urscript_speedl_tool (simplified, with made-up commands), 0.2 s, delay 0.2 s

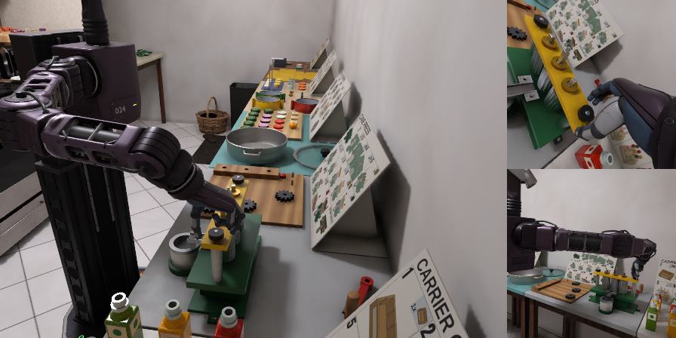R -62 392 551, 0 100 0, 93 0 37, 51, tips 13 7 105, 20 70 106, 5 70 106, -8 34 55, -18 32 50. Base. Camera 1408, 1 43 90, 100 -2 0

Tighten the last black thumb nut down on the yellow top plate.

speedl(in_tool([0.000, 0.000, 0.006, 0.00, 0.00, 0.00]), a=5)
rq_move(141)
set_thumb([0.000, 0.015, 0.000])
set_index([0.000, -0.030, 0.003])
set_middle([0.000, -0.028, 0.002])
set_ring([0.000, 0.000, 0.008])
set_little([0.000, 0.000, 0.000])
set_base([0.000, 0.000, 0.00])
